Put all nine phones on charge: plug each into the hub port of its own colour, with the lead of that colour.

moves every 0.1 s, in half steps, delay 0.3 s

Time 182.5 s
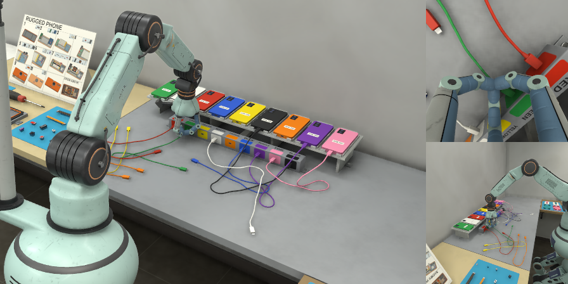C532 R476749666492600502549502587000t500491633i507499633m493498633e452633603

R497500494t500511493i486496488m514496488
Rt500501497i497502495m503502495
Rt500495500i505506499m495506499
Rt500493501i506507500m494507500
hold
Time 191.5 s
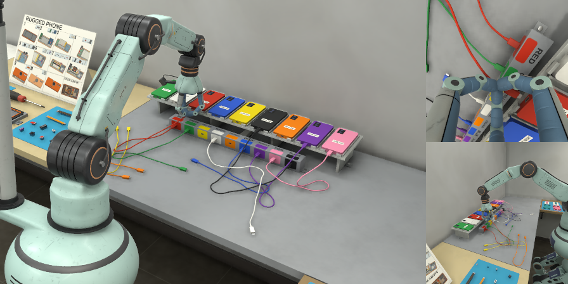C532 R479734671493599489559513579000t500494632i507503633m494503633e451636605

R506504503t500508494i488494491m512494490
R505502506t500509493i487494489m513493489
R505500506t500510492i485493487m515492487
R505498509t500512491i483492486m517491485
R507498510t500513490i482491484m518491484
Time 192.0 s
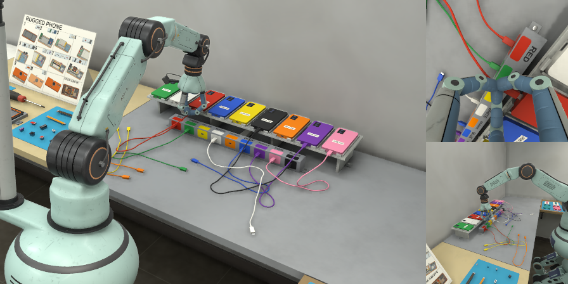C532 R481734673490599490558514580000t500494632i507503633m494503633e453638607

R507498510t500514489i481491482m519491482
hold
Ri481492483
hold
hold
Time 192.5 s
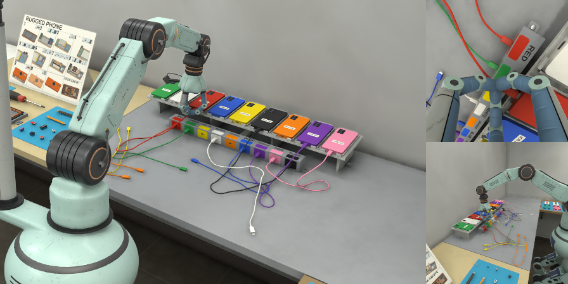C532 R481734674490599490558514580000t500493633i507501633m494501633e453640607

R508498509t500513491i483493485m517492485
R509498510t500508494i488497490m512496490
R511498515t500504497i494501495m507500495
R511498515t500502499i497503498m503502498
R508502509t500501499m503501498
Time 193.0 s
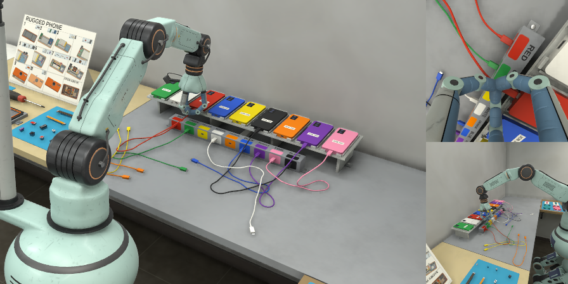C532 R481734674490599490558515580000t500493633i507501633m494501633e453640607

R508498512i497503498m503502498
hold
Rm504504497
hold
Rt500502498
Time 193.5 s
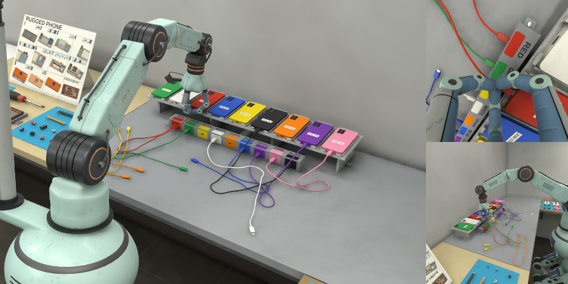C532 R483734676490599490558514580001t500491633i508502632m491500633e454642608

hold
Rm506504498
Rt500502499
hold
hold
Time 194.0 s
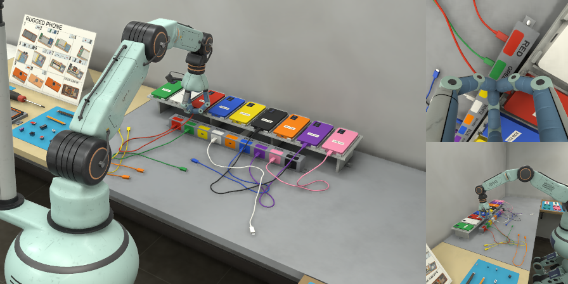C532 R483734676490599490558514580001t500491632i506503631m490500633e454642608

hold
Ri498500500
hold
hold
hold
Ri498499499
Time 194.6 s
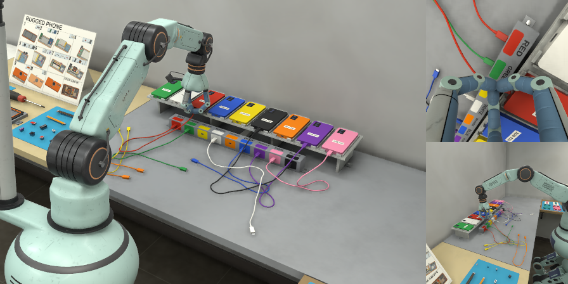C532 R483734676490599490558514580002t500491632i506504631m490500633e454642608

hold
hold
hold
R501500507
R501500510
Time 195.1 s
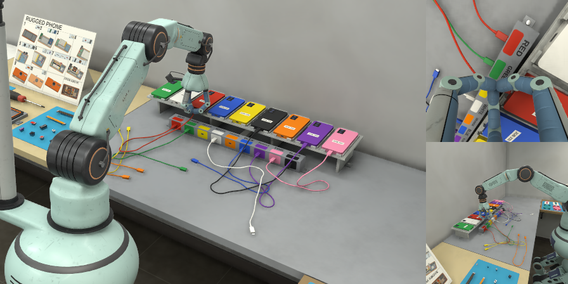C532 R483733676490599490558514580001t500491632i506503632m490500633e454642608

R501500510m507504498
hold
Rt500503499
hold
hold
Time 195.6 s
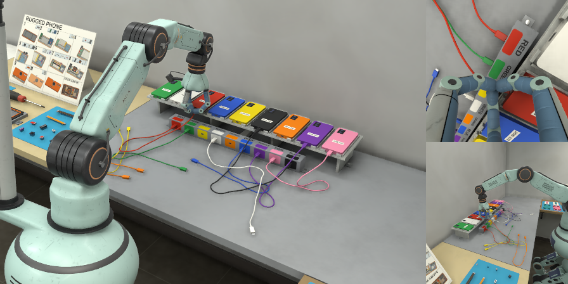C532 R483733676490599490558514580002t500491632i506503631m489498633e454643609

hold
hold
hold
Rm508504497
hold
hold
hold
hold
Rm509504497
hold
hold
Rt500502498
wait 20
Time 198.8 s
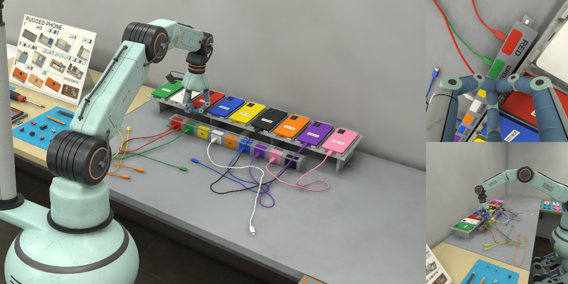C532 R483733676490599490558514580002t500491632i506503631m489498634e454643609

hold
hold
hold
hold
hold
hold
hold
hold
hold
hold
hold
Rt500502499
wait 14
Rm508505497
hold
hold
hold
hold
hold
R500498506
R500496506
R500494506
R497494503
R496494501m507503497
R496496498501498499500t500499499i501500500m504505498
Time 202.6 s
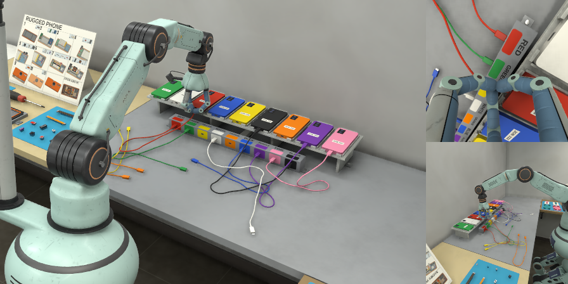C532 R484733676490599490558514580002t500491632i505504631m489498633e454643609

R496500498503496497500t500493500i506503501m499508499
R495500494504494496500t500489500i509505501m495510499
R493502490506494495500i508504501m494508500
R495502488506494495500t500496501m495508501
R496502487506492495500
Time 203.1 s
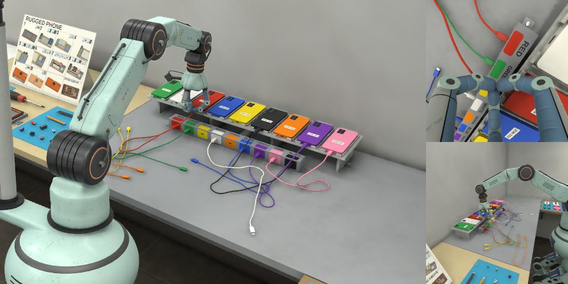C532 R483732676491599491557512581006t500488632i508505632m489501632e454640608

R496500490505492493500t500501500m500502500
R497500494m501499500
hold
Rm501499500
Rt500501500m501499500
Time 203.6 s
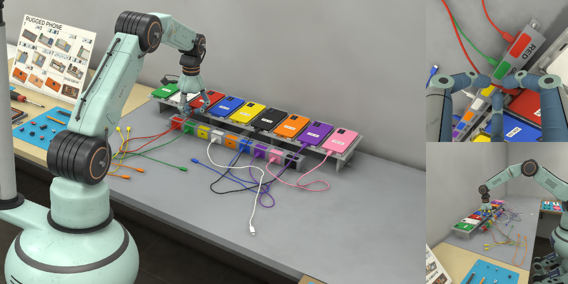C532 R482733673497600496552505585020t500482633i515508633m484510633e451634604

hold
Ri499500500
R504502499503496500500t500502499i496498498m503498498
R507504499504492499500t500499500i499500500m501500500
R506508500t500502499i497498498m503498498
R504510502t500500501i501501501m500500501
R503508503
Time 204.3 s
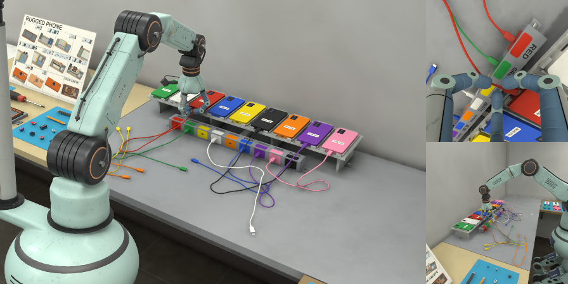C532 R482733673497600497550504586016t500484632i513507632m486508632e451633603

R501506501i502501501
hold
hold
Rt500506500i496498500m504497500
hold
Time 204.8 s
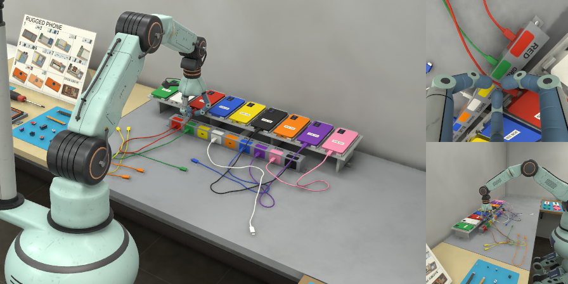C532 R483735673498600497549503587016t500484633i513508632m487508633e451634604

Rm505497500
Rt500505500i496498500m505498500
Rt500505500i496498500m505498500
Rt500505500i496498500m505497500
Rt500504499i496498500
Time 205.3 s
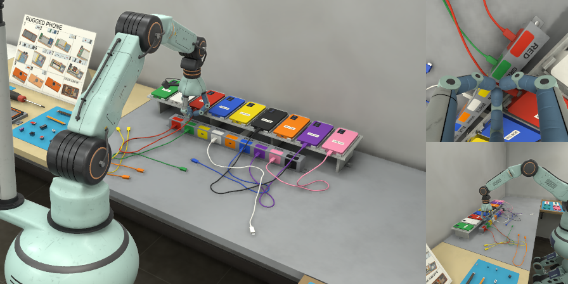C532 R483735673498600497549503587006t500489633i510506632m491505633e451634604

Rt500502498i499499499m502498498
Rt500504497i496498497m505497496
R499500501
hold
R497498503497502500500
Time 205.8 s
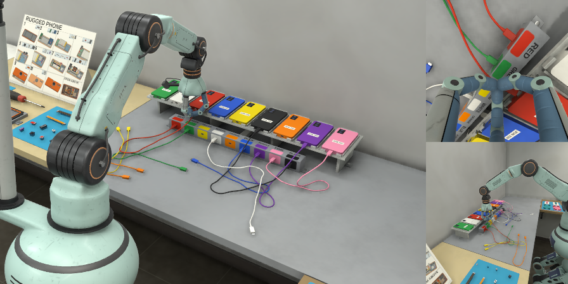C532 R483735673498600497549503587000t500493634i508504633m494504634e451634604

R496498504496504501500
R495498507496506504500
R494498505496506504500
R497498503497504503500
R499498501499502501500
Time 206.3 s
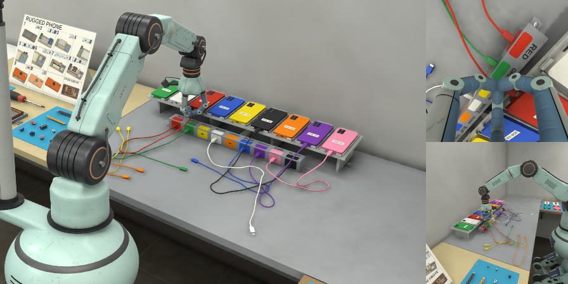C532 R482734674497600495551506586000t500493633i507504633m494504634e451635605

R500500503
hold
hold
hold
R500496500
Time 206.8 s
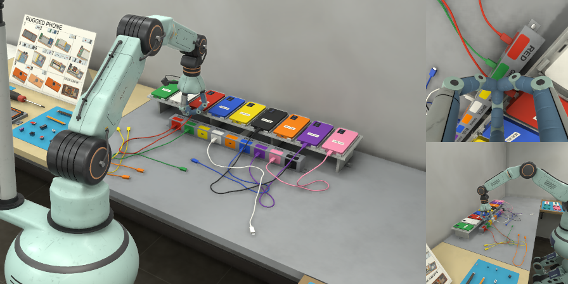C532 R481734674495600493553508584000t500493634i507504633m494504634e452637606

Rm504497497
R500498497496502501500t500501498i499499498m502498497
R500500494493502504500t500496499i503502500m496501499
R500502492493502504500t500492500i506503500m493503499
R500502492493502504500t500493500i505503500
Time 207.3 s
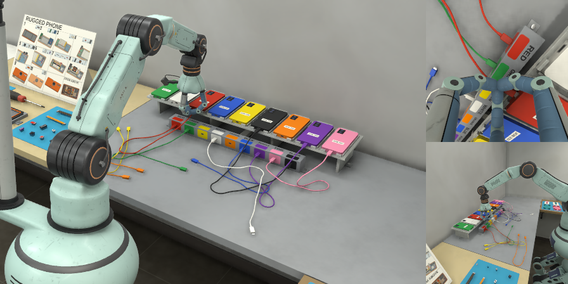C532 R481734674495600493553509584000t500493633i507504633m494504634e452636606

hold
R500502500499500501500
Ri501501500m499501500
hold
R500500500499500501500
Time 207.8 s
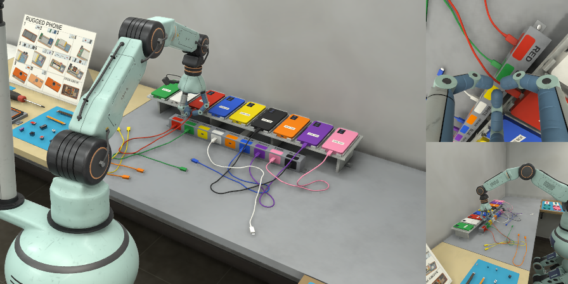C532 R481734672492599488554515583013t500485633i513507632m488507633e453639607

R499500501494502503500
R497500506491504505500
R497504506493504504500
R501508504497502503500
R501508501
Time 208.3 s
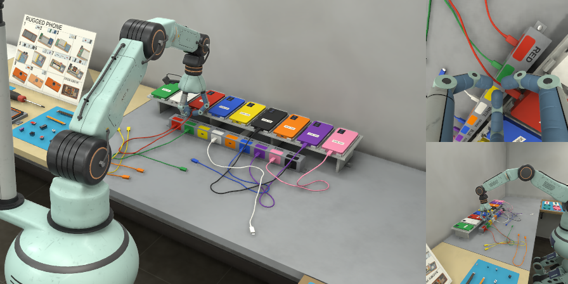C532 R481734673490598485555518582015t500485633i513508632m487508633e453641608

hold
R500502500
Rt500505500i496498500m504497500
hold
Rt500505500i496497500m504497500
Rt500505500i496497500m505498500
